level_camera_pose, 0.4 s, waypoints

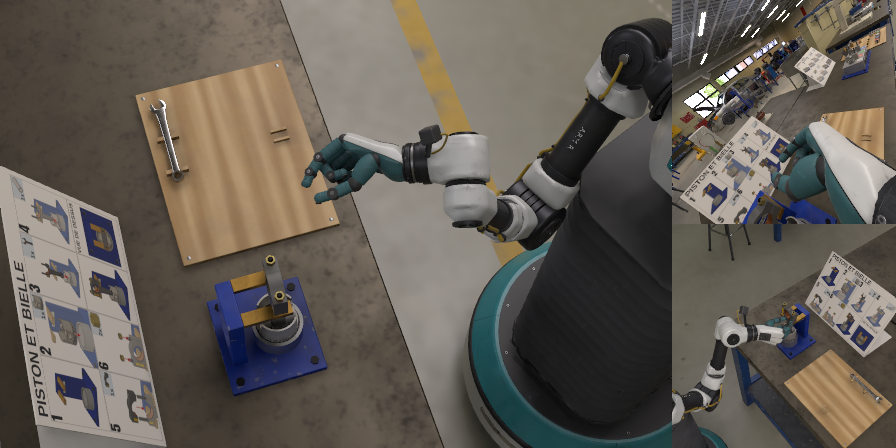R 14 1459 779, -77 30 -55, -57 5 82, 7, tips 15 31 124, 15 63 125, 7 43 74, -10 40 66, -21 39 60. Base. Camera 1751, 3 90 44, 100 -3 0
R503865445423530445443505582007t500500500i500500500m500500500r500500500l500500500 B500500500

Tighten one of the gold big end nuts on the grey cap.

R504865443423531445443505582007i500500501 B544565462
